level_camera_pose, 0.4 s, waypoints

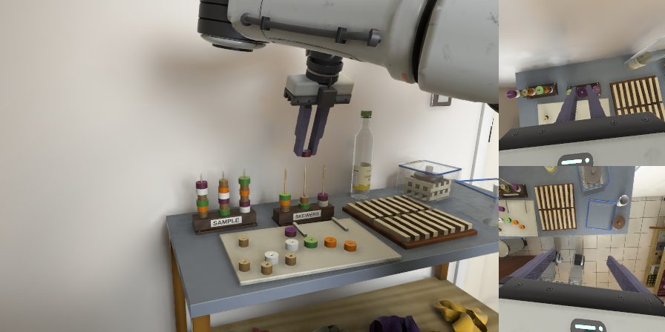R 520 44 651, 0 100 0, 99 0 14, 128. L 124 173 782, -11 94 33, 95 0 31, 23. Base. Camera 343, 0 26 96, 100 1 0
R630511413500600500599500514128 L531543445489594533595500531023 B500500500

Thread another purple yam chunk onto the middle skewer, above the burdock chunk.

L531548445489594533595500531013
